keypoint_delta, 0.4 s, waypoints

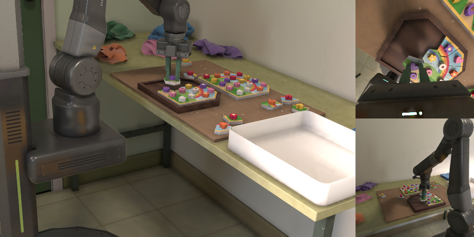R 7 550 1720, 0 100 0, 97 0 -25, 21. Base. Camera 632, 2 38 92, 100 -4 0

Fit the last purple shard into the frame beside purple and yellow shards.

R500503500508500498491500503 B500500500
